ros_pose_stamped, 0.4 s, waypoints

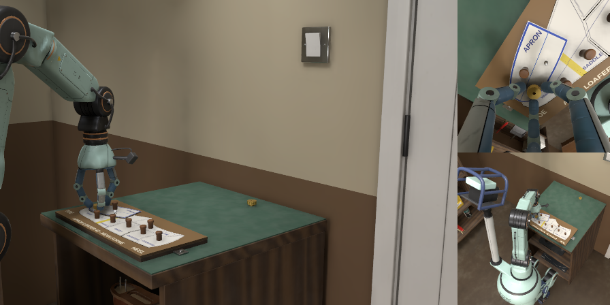R 332 134 37, 0 0 -100, -99 -16 0, 30, tips 0 -23 147, 20 11 146, -20 11 147. Base. Camera -320 -1043 414, 67 72 -19, 73 -68 0
pose: {position: {x: 0.3317, y: 0.1344, z: 0.0371}, orientation: {x: -0.763, y: 0.647, z: -0.002, w: 0.001}}
gripper: {position: 0.0296}
thumb: {thumb_x: 0.0000, thumb_y: -0.0232, thumb_z: 0.1467}
index: {index_x: 0.0196, index_y: 0.0112, index_z: 0.1464}
middle: {middle_x: -0.0195, middle_y: 0.0113, middle_z: 0.1466}
base: {forward: 0.0000, left: 0.0000, turn_left: 0.000}

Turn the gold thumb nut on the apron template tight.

pose: {position: {x: 0.3316, y: 0.1346, z: 0.0365}, orientation: {x: -0.792, y: 0.610, z: -0.002, w: 0.001}}
gripper: {position: 0.0234}
thumb: {thumb_x: 0.0000, thumb_y: -0.0182, thumb_z: 0.1467}
index: {index_x: 0.0156, index_y: 0.0092, index_z: 0.1464}
middle: {middle_x: -0.0155, middle_y: 0.0093, middle_z: 0.1465}
